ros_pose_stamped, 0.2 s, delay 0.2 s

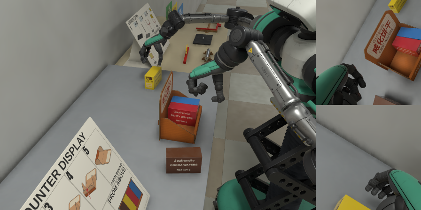R 533 -407 128, 3 7 -100, 90 -44 0, 60, tips 15 9 125, 21 84 125, 4 84 125, -13 84 122, -27 87 110. L 423 116 239, 4 16 -99, -70 71 8, 29, tips 16 -16 107, 16 -77 107, 6 -44 74, -10 -41 66, -21 -39 60. Base. Camera 626 794 683, -8 -83 -55, -99 10 -1
right_pose: {position: {x: 0.5325, y: -0.4072, z: 0.1280}, orientation: {x: -0.848, y: -0.529, z: -0.032, w: 0.022}}
right_gripper: {position: 0.0595}
right_thumb: {thumb_x: 0.0150, thumb_y: 0.0093, thumb_z: 0.1245}
right_index: {index_x: 0.0214, index_y: 0.0836, index_z: 0.1254}
right_middle: {middle_x: 0.0044, middle_y: 0.0841, middle_z: 0.1250}
right_ring: {ring_x: -0.0126, ring_y: 0.0842, ring_z: 0.1218}
right_little: {little_x: -0.0274, little_y: 0.0868, little_z: 0.1096}
left_pose: {position: {x: 0.4232, y: 0.1160, z: 0.2394}, orientation: {x: -0.374, y: 0.924, z: 0.065, w: 0.050}}
left_gripper: {position: 0.0290}
left_thumb: {thumb_x: 0.0159, thumb_y: -0.0164, thumb_z: 0.1067}
left_index: {index_x: 0.0161, index_y: -0.0770, index_z: 0.1073}
left_middle: {middle_x: 0.0061, middle_y: -0.0437, middle_z: 0.0743}
left_ring: {ring_x: -0.0096, ring_y: -0.0405, ring_z: 0.0658}
left_little: {little_x: -0.0210, little_y: -0.0391, little_z: 0.0596}
base: {forward: 0.0000, left: 0.0000, turn_left: 0.000}

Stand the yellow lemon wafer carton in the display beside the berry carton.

right_pose: {position: {x: 0.5330, y: -0.4063, z: 0.1138}, orientation: {x: -0.847, y: -0.530, z: -0.032, w: 0.022}}
right_gripper: {position: 0.0601}
right_thumb: {thumb_x: 0.0151, thumb_y: 0.0093, thumb_z: 0.1245}
right_middle: {middle_x: 0.0045, middle_y: 0.0842, middle_z: 0.1255}
right_ring: {ring_x: -0.0125, ring_y: 0.0843, ring_z: 0.1218}
right_little: {little_x: -0.0272, little_y: 0.0861, little_z: 0.1097}
left_pose: {position: {x: 0.4232, y: 0.1161, z: 0.2393}, orientation: {x: -0.374, y: 0.924, z: 0.065, w: 0.050}}
left_gripper: {position: 0.0288}
left_thumb: {thumb_x: 0.0164, thumb_y: -0.0169, thumb_z: 0.1059}
left_index: {index_x: 0.0156, index_y: -0.0768, index_z: 0.1074}
left_middle: {middle_x: 0.0061, middle_y: -0.0437, middle_z: 0.0744}
left_little: {little_x: -0.0213, little_y: -0.0391, little_z: 0.0597}
